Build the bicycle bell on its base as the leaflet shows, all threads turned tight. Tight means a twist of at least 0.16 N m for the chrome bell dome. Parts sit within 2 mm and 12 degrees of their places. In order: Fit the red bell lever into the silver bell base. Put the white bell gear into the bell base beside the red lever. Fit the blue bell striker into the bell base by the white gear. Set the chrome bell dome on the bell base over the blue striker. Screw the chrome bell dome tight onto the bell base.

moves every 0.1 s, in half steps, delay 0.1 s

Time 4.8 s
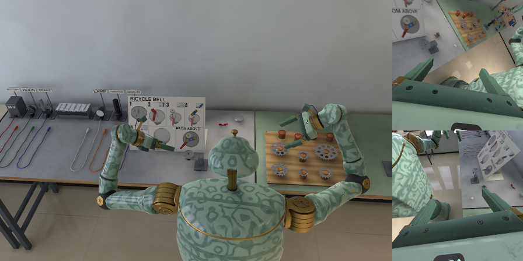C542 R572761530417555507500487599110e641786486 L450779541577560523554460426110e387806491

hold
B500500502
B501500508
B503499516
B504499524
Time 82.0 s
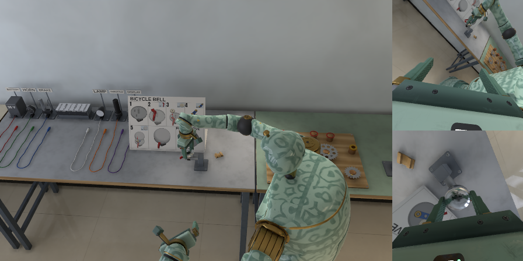C542 R469834581500600500449500414057e542784574 L469779432502560580587460528110e497806357

R502498501500500500500
hold
R502498501500490500510
R502498501500450500509
R503498499500406500500
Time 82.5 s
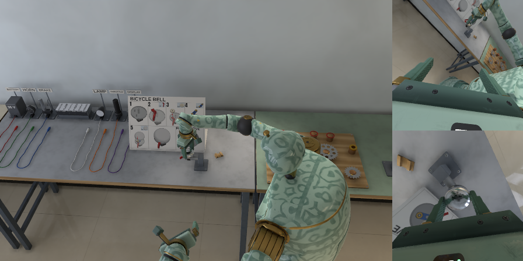C542 R469834581500600500449500414065e542784574 L469779432502560580587460528110e497806357

R501500498500386500500
R501498498500382500500
R500498500500382500500
R500498500500382500500
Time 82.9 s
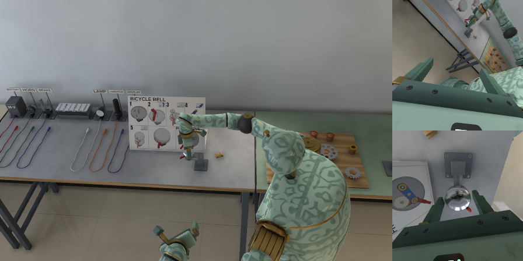C542 R470834581500600500526500403067e542781575 L469779432502560580587460528110e497806357

R501500498500384500500
R501500498500384500500
R502498501500384500500
R502498501500400500485
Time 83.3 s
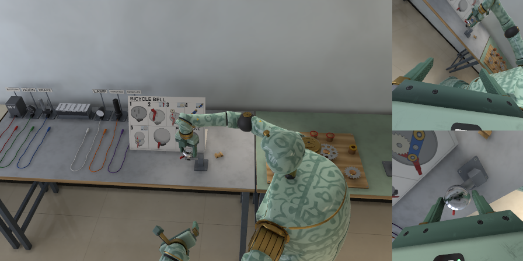C542 R469834581500600500591500460066e542778575 L469779432502560580587460528110e497806357

R500498500500482500500
R501498498500570500500e498514499
R500498500500610500500
R500498500500618500500
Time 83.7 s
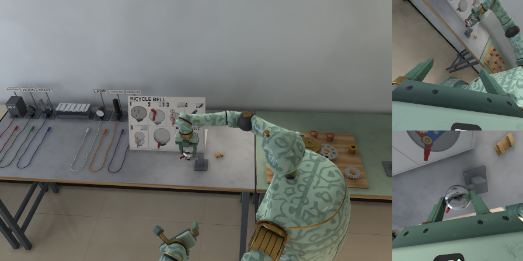C542 R469834581500600500599500485057e542779575 L469779432502560580587460528110e497806357

R502498501500618500500
R502498501500616500500
R502498501500616500500
R502498501500618500500
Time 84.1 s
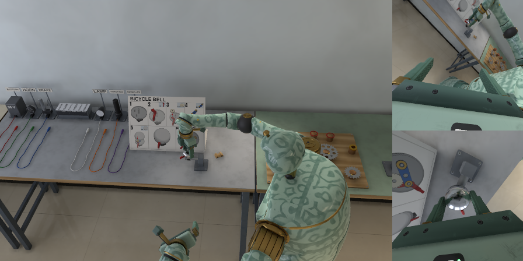C542 R469834581500600500551500414057e542781575 L469779432502560580587460528110e497806357

R502498501500618500500
R502498501500600500510
R500498500500518500509
R501500498500430500500
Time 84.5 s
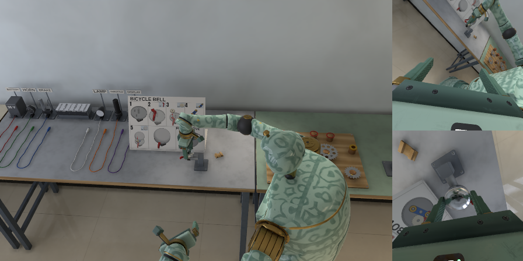C542 R469834581500600500466500406060e542783574 L469779432502560580587460528110e497806357

R501500498500390500500
R501498498500382500500
R501498498500382500500
R502498501500384500500
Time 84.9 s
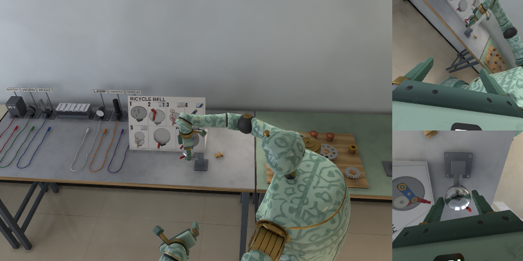C542 R469834581500600500526500403066e542781575 L469779432502560580587460528110e496806357

R502500501500384500500
R501500498500382500500
R500498500500382500500
R502498501500400500485
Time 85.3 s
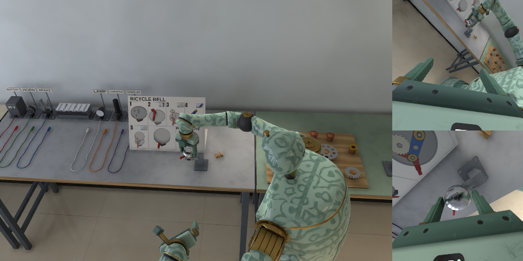C542 R469834581500600500592500460066e542779575 L469779432502560580587460528110e497806357

R500498500500482500500
R501498498500570500500
R501498498500610500500e501516498
R501498498500618500500
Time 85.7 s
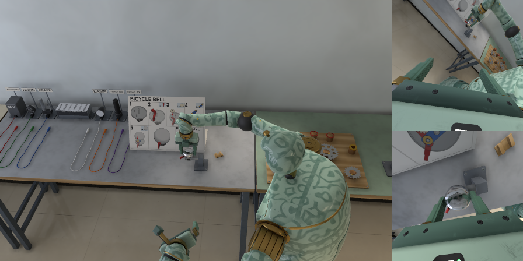C542 R469834581500600500599500485057e542778575 L469779432502560580587460528110e496806357

R501498498500620500500
R500498500500618500500
R500498500500616500500
R500498500500616500500
